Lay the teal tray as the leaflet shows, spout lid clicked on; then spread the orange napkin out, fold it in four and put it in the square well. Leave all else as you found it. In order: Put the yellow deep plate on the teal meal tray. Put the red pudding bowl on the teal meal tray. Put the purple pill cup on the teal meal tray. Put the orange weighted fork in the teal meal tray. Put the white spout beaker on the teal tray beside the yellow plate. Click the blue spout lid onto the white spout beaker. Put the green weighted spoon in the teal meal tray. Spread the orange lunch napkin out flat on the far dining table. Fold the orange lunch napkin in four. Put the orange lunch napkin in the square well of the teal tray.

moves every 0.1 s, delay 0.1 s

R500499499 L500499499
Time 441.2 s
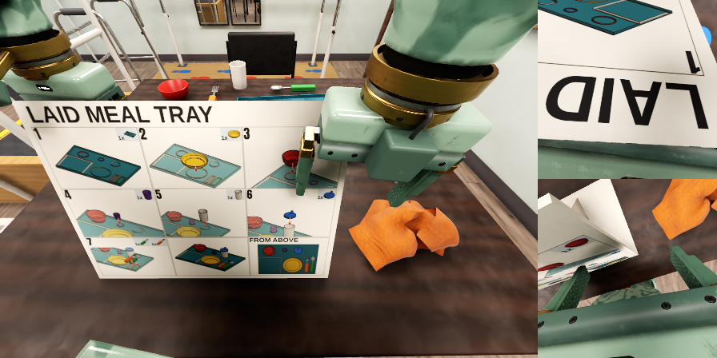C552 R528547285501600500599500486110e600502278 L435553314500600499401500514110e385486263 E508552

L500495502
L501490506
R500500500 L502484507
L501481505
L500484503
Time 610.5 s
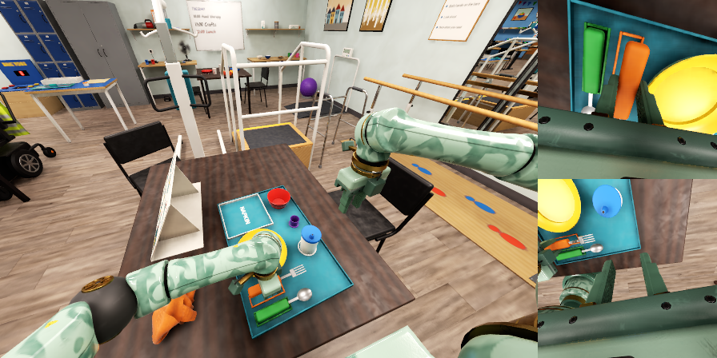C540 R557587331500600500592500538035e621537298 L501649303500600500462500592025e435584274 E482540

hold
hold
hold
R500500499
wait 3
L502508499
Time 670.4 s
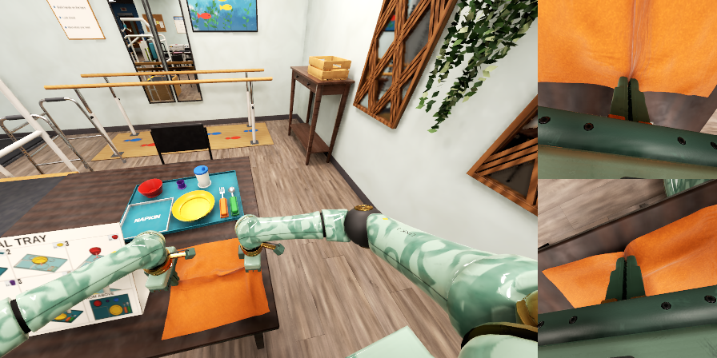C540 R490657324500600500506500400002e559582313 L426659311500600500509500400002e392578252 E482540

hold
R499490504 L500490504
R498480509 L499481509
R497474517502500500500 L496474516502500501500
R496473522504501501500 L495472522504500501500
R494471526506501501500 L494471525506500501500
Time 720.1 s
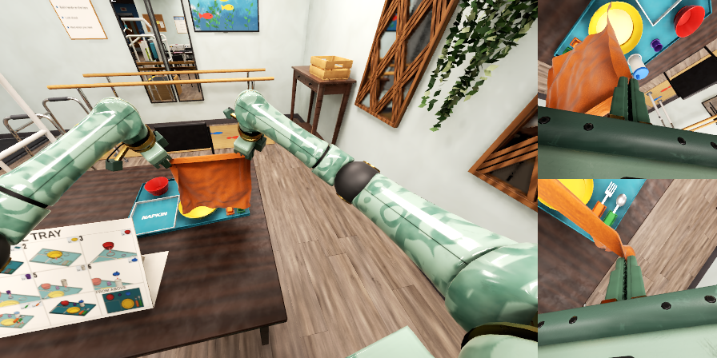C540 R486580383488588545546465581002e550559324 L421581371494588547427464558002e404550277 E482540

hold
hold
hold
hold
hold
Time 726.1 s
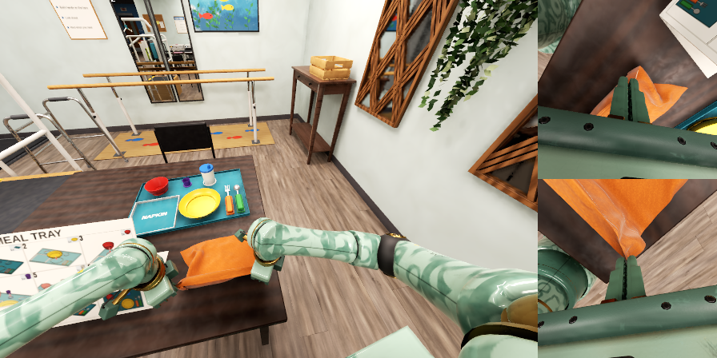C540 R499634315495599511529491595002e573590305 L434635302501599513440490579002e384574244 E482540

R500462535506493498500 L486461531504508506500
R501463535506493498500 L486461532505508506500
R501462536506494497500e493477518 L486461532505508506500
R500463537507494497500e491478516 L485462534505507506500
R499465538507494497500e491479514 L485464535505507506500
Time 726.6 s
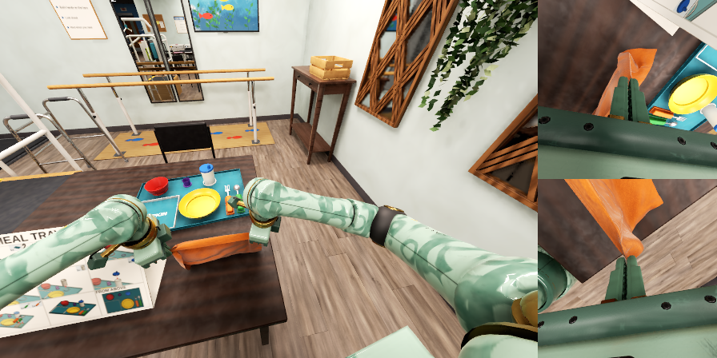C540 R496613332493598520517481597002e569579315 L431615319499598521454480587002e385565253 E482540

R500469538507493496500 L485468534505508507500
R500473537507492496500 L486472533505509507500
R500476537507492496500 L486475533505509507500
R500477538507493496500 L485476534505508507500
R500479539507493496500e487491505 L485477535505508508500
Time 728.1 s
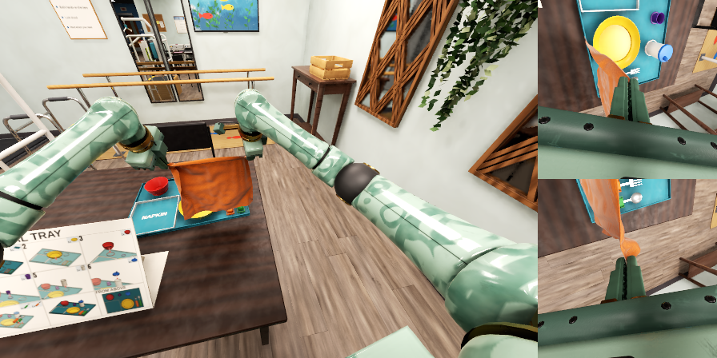C540 R486579382489589544476454586002e550559323 L421580369494588547504454588002e403550276 E482540

hold
hold
hold
L493501498
hold
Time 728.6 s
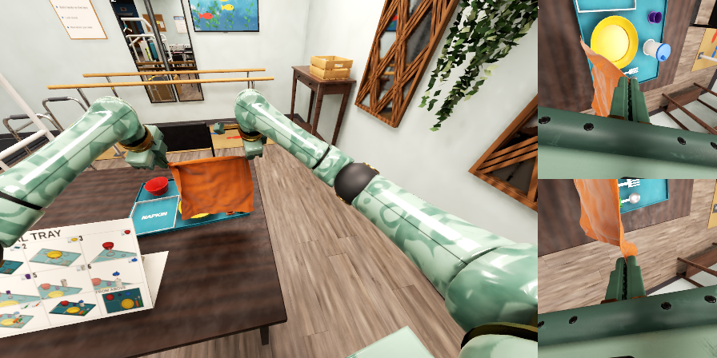C540 R487579382489588545476453585002e550560323 L421580369494588547505453588002e403550276 E482540

hold
hold
hold
hold
hold
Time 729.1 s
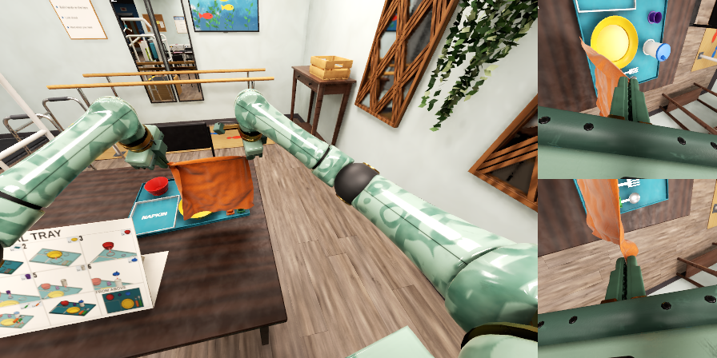C540 R487579382489588545476453585002e551560323 L421580369494588547505453588002e403550277 E482540

hold
hold
hold
hold
hold
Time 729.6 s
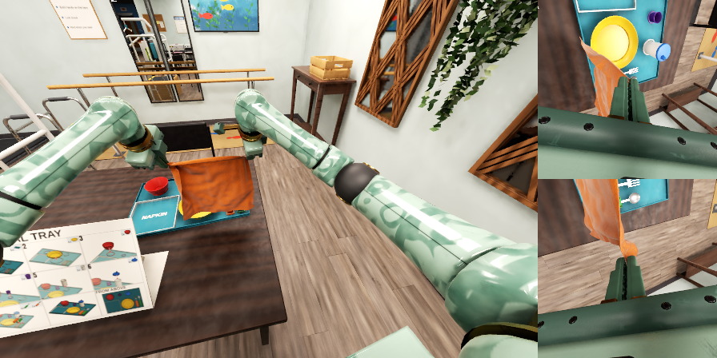C540 R487579382489588545476453585002e551560323 L421580369494588547505453588002e403550277 E482540

hold
hold
hold
hold
hold
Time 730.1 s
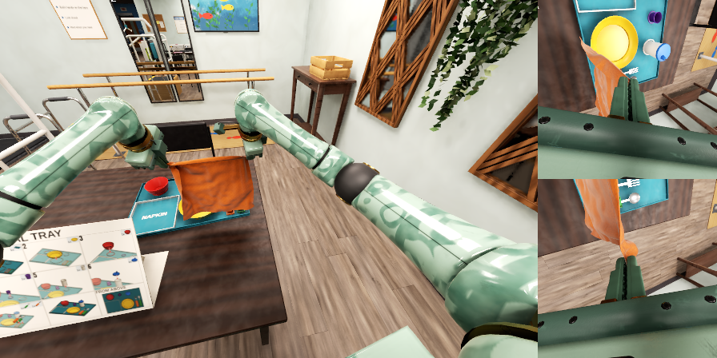C540 R487579382489588545476453585002e551560323 L421580369494588547505453588002e403550277 E482540

hold
hold
hold
hold
hold
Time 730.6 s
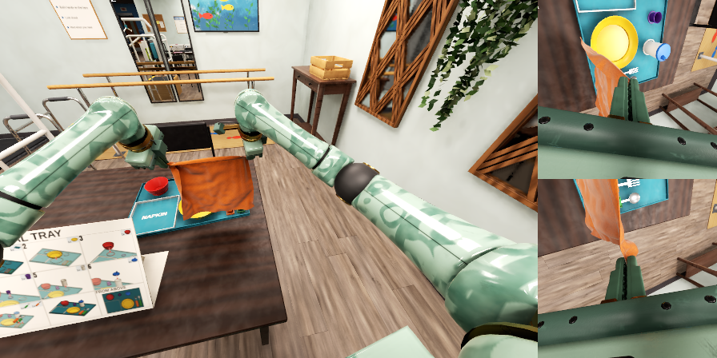C540 R487579382489588545476453585002e551560323 L421580369494588547505453588002e403550277 E482540

hold
hold
R509509495499502498500 L494510491498498502500
R510518487498502497500 L496518483496498502500
R511524482497501497500 L497524478495498502500
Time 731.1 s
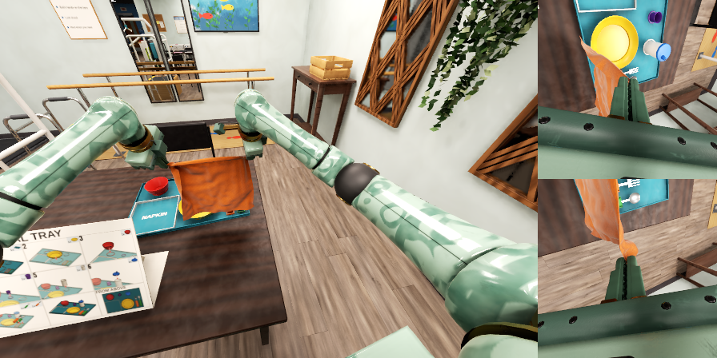C540 R487581380489589544476454586002e552562323 L421582367494589546504454589002e401552275 E482540

R512524480497501497500 L497524476495498502500
R513525476496502497500 L498525473495499501500
R513525473495502496500 L498525469494499501500
R513526471495501496500 L499526467494498502500
R513525470495501497500 L499525466494498502500
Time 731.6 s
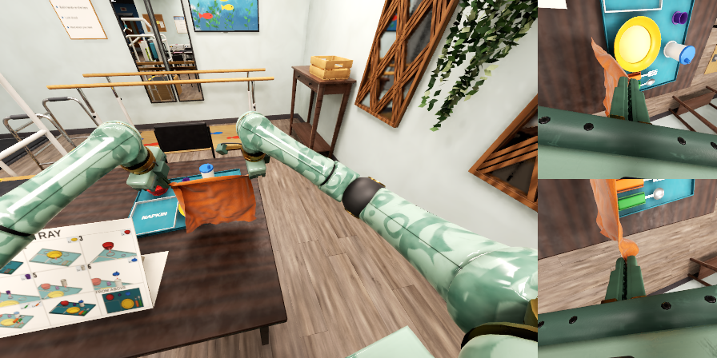C540 R489591368490592539476460588002e557568321 L424593356495592540504460592002e396557270 E482540

R514526470495501497500e513517492 L500526466494499502500
R513525470495501496500 L500525467494499501500
R513525470495502496500 L499525467494499501500
R513525470495502496500 L499525467494499502500
R513526470495501496500 L500526467494499502500
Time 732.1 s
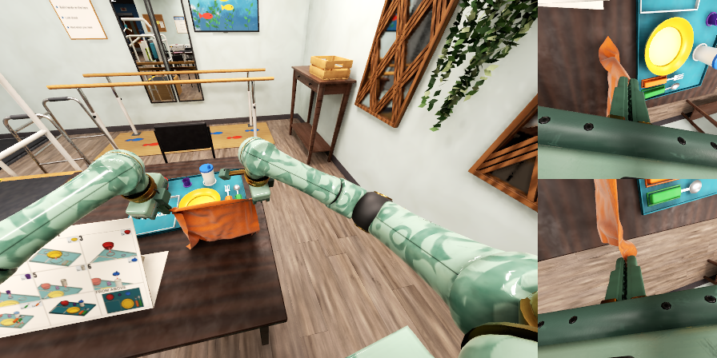C540 R492603352492595530475468592002e563576317 L427604340497595532503468595002e390563261 E482540

R513528470495501497500 L500527466494498502500
R513531468495501497500 L500531464494498502500
R513534465495501496500e511519485 L501534463493499502500
R513536464495501496500 L501536462493499501500
R513537463495501496500 L501537461494499501500
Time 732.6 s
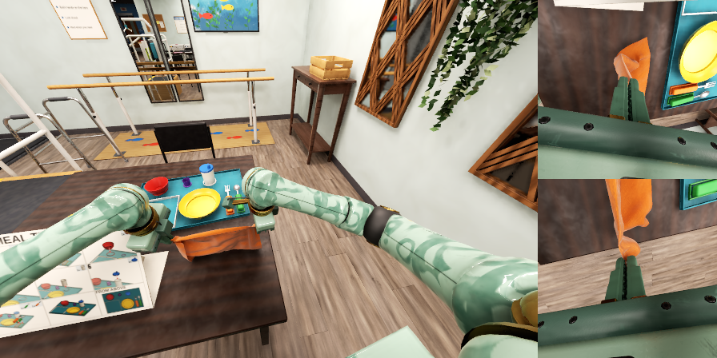C540 R496619333494598521474478594002e569586310 L431620321498598522503478598002e386570251 E482540

R513538463495501497500 L502538461494499502500
R513538463495500497500 L502538461494500502500e499517479
R514538463495500496500 L502538461494499502500e500517479
R513537463495500496500 L502537460494499501500
R513537462495501496500 L502537460493499501500
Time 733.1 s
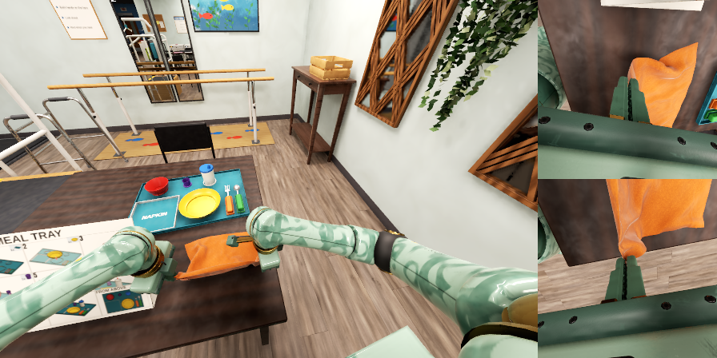C540 R500637315496599512474488596002e574595300 L434639302500599513502487599002e385578241 E482540

R513537462495501497500 L502537461493500501500
R514538462495500497500 L503538461494500502500
R513537463495500497500 L502537462494500502500
R512532467496500497500 L501532465495500502500
R511527472496500497500e505511481 L500527471496500502500
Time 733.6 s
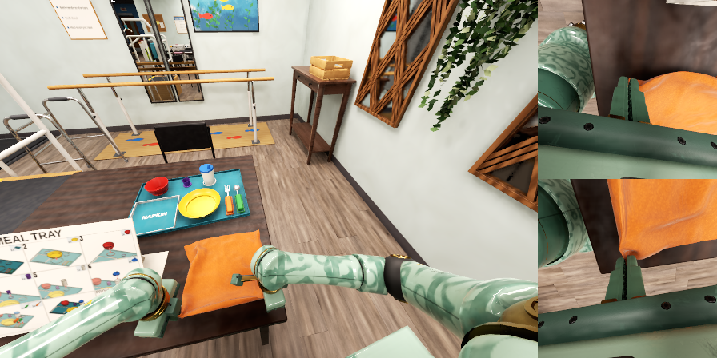C540 R503654296498600503474497597002e577602289 L438656283502600503502497600002e386585232 E482540

R509517484 L498517482497500502500
L496508492
hold
R506503500
hold
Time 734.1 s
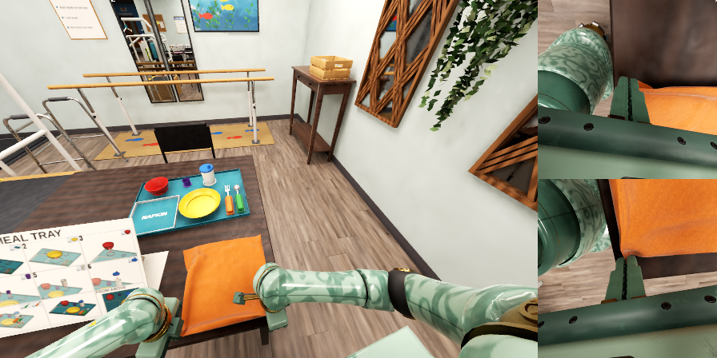C540 R504660290498600500474500597002e578604286 L439661277502600500503499600002e387586230 E482540

R506502500
hold
hold
L495501498
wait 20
R507501496500500498532 L496501495499499502532
R507498493500500498540 L497498491499499502540
R504488491 L501488491500500501536
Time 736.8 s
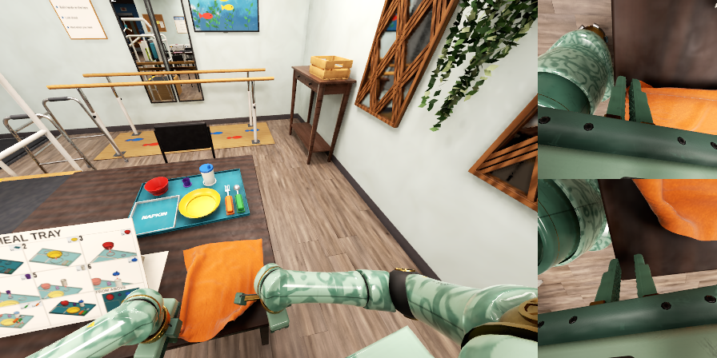C540 R506659289499600500474500597043e579604285 L438661275501600500502500600038e386586229 E482540

R501479494500500499504 L501479494500499501509
R500475500 L501475500500494501500
R499477505 L502476505500488500500
R499484508500501500500 L501483508500478500500
R498491510 L500491509500470500500
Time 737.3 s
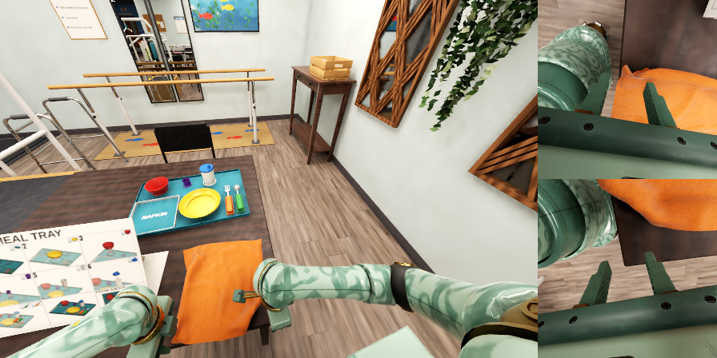C540 R506649289500600500475500597047e578602289 L438650276500600500485500599047e384582230 E482540

R498496512500501500500 L501497511500466500500
R498498512500501500500 L501498512500465500500
R498499513500502500500 L501498513500465499500
R498499514 L501498513500464499500
R498498514500501500500 L501499513500465500500
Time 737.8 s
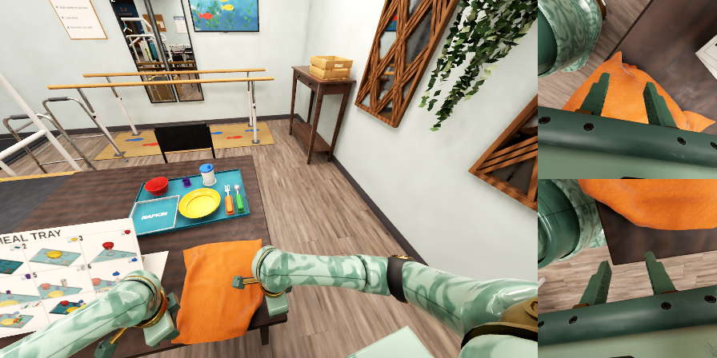C540 R505647295500600500477500597047e577600292 L439649281500600500434500575047e385583233 E482540

R498498513500501500500 L500499513500465500500
R498499513500501500500 L500499513500465500500
R498499513500501500500 L500498513500465500500
R497499514500501500500 L500499513500465500500
R497499513500501500500 L500499514501464500500
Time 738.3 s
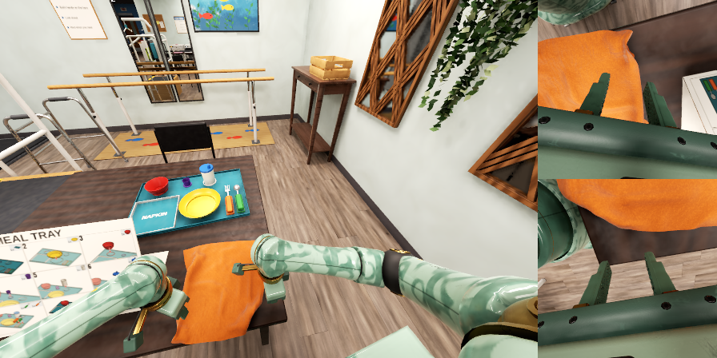C540 R504647303500600500478500598047e576599295 L439649289500600499401500515047e389585238 E482540

R497500513 L500499513501465500500
R497500513e496500501 L500499513500465500500
R497500512 L500500513500465500500
R497500512 L499500513500465500500
R496500512 L499500512501465500500e507505504
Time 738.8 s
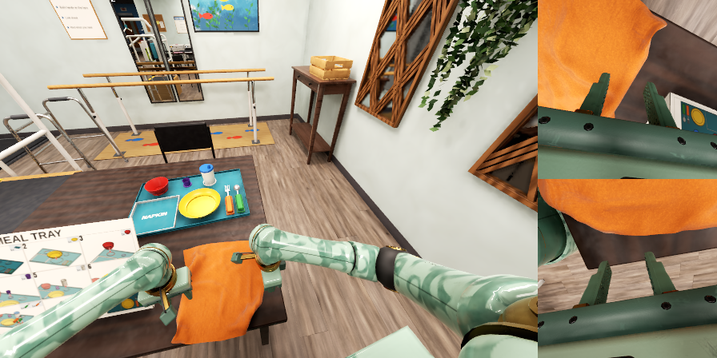C540 R502647310500600499479501598047e573598296 L439649296500600499411500454047e392586242 E482540

R496500512 L498500512501465500500
R496500512 L499500512500465500500
R496500513 L499500513500465500500
R496501513 L499500513501465500500
R496500512 L499501513501465500500
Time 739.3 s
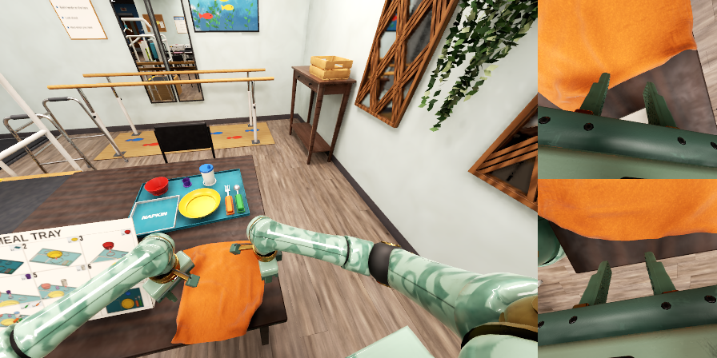C540 R500648316500600499479501598047e570597298 L438649303500600500456500410047e395588245 E482540

R496500512 L498500513500465500500
R497500511 L499500512500468500500
R498500507 L499500508501480500500
L500500503501492500500
hold
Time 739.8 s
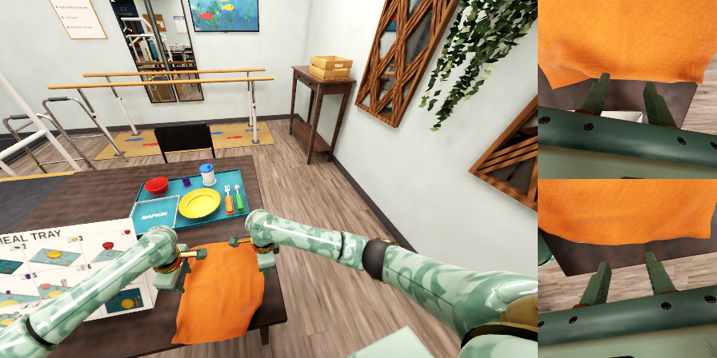C540 R498648321500600499479501598047e568596300 L437649308500600500498500400047e398588248 E482540

L500499499500500500500
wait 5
R500500500
L501499500
hold
hold
hold
R497508496500503500500
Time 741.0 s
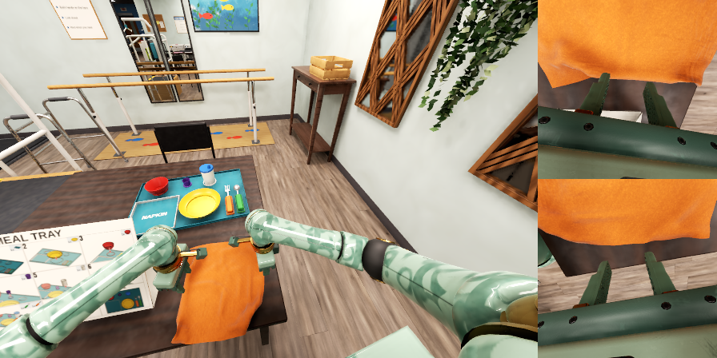C540 R498648321500600500479500598047e568596300 L437649308500600500498500400047e398588248 E482540

R493516492500505500500
R490522489500506500500
R490524489501506500500
R492522491501505500500
R496518495
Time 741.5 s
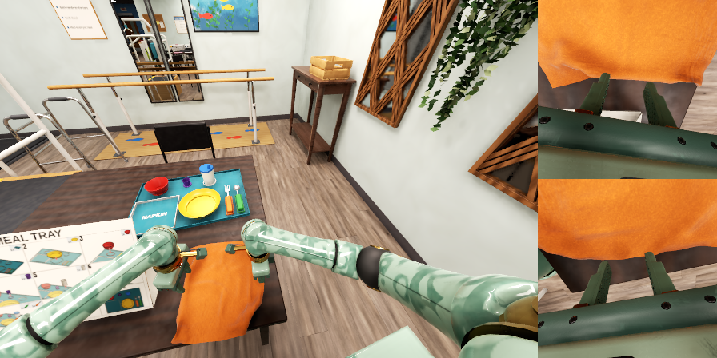C540 R494657317501600500488500599047e563600295 L437649308500600500498500400047e398588248 E482540

R498516498
R500515499500500500488
R499509499
R499503499500500501481
hold
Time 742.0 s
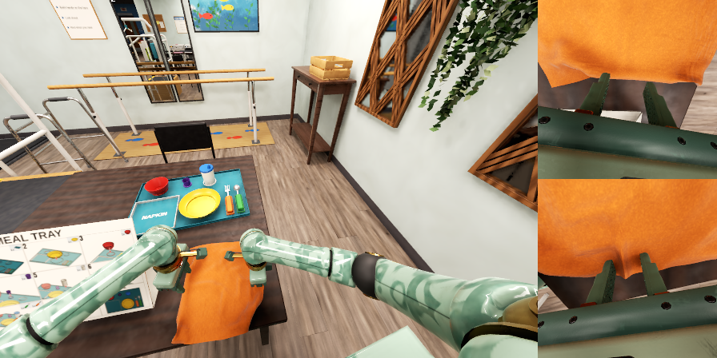C540 R493663317500600500489500599024e562601294 L437649308500600500498500400047e398588248 E482540

R499503499499500500490
R499503499499500499490
R499503499500500500493
R499503498500500500493
hold
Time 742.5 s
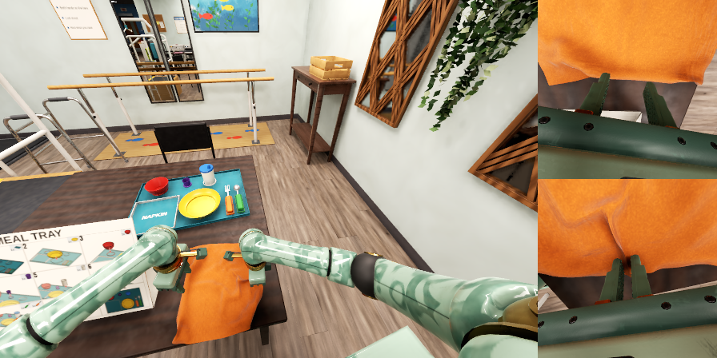C540 R492663316500600500489500599005e561601294 L437649308500600500498500400047e398588248 E482540

R500503499
R500503499499500500495
hold
hold
R503499501500500500500
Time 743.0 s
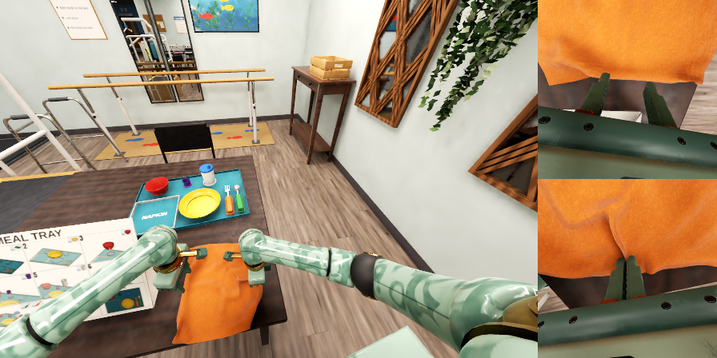C540 R492663316500600500489500599002e561601294 L437649308500600500498500400047e398588248 E482540

R506495504500499500500
R510494508500498500500
R513496510500497500500
R516499511500497500500
R516499512500497500500
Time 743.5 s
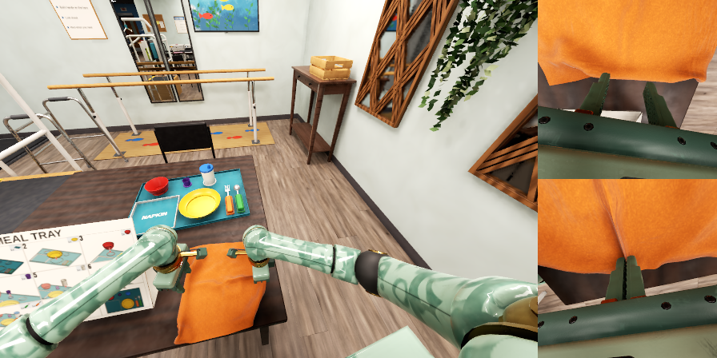C540 R497662319500600500486500599002e566600295 L437649308500600500498500400047e398588248 E482540

R515499512500497500500
R515499511500496500500
R516499511500496500500
R514499510500497500500 L500500500
R509499507
